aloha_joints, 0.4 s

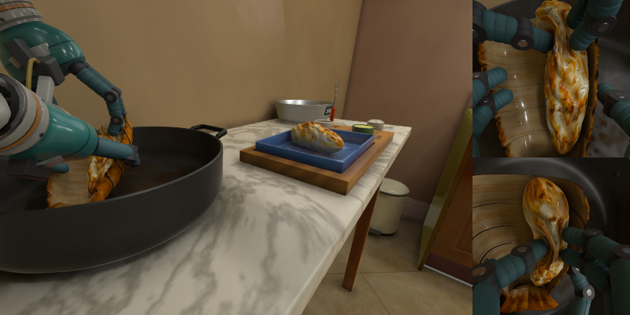R joints 105 31 -88 58 -88 105 -13, 554 -152 999, -9 -41 -91, -48 -78 40, 12, tips 0 -13 144, 12 18 146, -12 16 145. L joints 67 21 -58 103 17 -68 139, 528 -128 961, 70 -47 -54, -60 -80 -8, 83, tips 0 52 145, 12 -50 147, -12 -46 146. Torso joints 478. Base. Head -46 20. Camera 173 -67 1072, 65 -67 -34, -72 -70 0
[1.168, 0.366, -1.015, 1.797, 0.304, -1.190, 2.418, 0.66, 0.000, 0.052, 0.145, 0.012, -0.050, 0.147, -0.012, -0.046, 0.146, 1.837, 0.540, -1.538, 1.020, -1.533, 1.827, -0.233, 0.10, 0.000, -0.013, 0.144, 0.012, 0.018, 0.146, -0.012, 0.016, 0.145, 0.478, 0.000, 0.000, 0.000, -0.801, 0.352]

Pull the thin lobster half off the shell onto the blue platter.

[1.167, 0.367, -1.016, 1.796, 0.304, -1.186, 2.417, 0.67, 0.000, 0.051, 0.145, 0.012, -0.051, 0.147, -0.012, -0.049, 0.146, 1.845, 0.540, -1.534, 1.016, -1.528, 1.837, -0.237, 0.00, 0.000, 0.008, 0.133, 0.012, -0.001, 0.139, -0.012, 0.001, 0.139, 0.478, 0.000, 0.000, 0.000, -0.800, 0.352]
